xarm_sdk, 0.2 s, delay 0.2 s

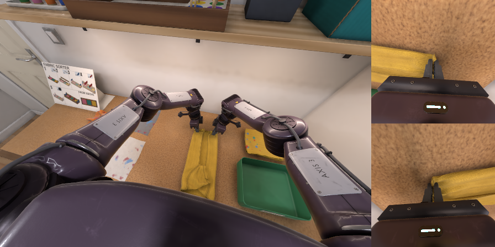R 588 -51 17, -10 22 -97, -99 -5 9, 4. L 583 59 17, -10 -22 -97, 99 2 -10, 4. Base. Camera 128 19 713, 57 15 -81, 26 -97 0
right.set_servo_cartesian([588.1, -50.9, 17.0, 174.7, 13.2, -88.3])
right.set_gripper_position(31)
left.set_servo_cartesian([583.0, 58.8, 17.1, -173.9, 12.6, 92.6])
left.set_gripper_position(28)
base.move(0.0, 0.0, 0.0)

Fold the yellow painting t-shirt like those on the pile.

right.set_servo_cartesian([585.0, -51.9, 14.5, 174.3, 13.0, -88.4])
right.set_gripper_position(28)
left.set_servo_cartesian([578.9, 59.2, 14.0, -173.6, 12.5, 92.6])
left.set_gripper_position(22)
base.move(0.0, -0.1, 0.0)
